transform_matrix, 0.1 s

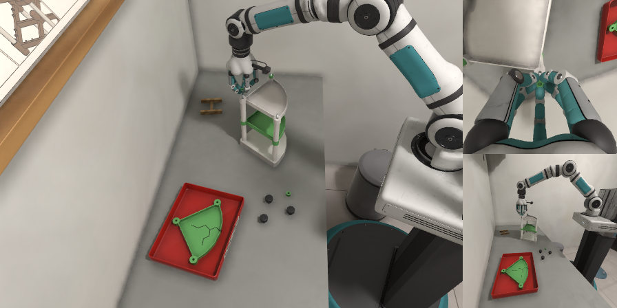R 706 -72 304, 0 0 -100, 87 50 0, 12, tips 0 -14 146, 13 -5 146, 8 11 146, -8 12 146, -13 -5 146. Base. Camera 233 787 1110, 34 -54 -77, -88 -48 -5
matrix: -0.501 0.866 -0.002 0.706 0.866 0.501 -0.001 -0.072 0.001 -0.002 -1.000 0.304; gripper: 0.012; thumb: 0.000 -0.014 0.146; index: 0.013 -0.005 0.146; middle: 0.008 0.011 0.146; ring: -0.008 0.012 0.146; little: -0.013 -0.005 0.146
base: 0.000 0.000 0.000

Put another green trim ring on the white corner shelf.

matrix: -0.500 0.866 0.000 0.706 0.866 0.500 -0.001 -0.072 -0.001 -0.001 -1.000 0.293; gripper: 0.000; thumb: 0.000 -0.005 0.140; index: 0.001 0.001 0.139; middle: 0.001 0.000 0.138; ring: -0.002 0.000 0.138; little: 0.001 -0.001 0.138
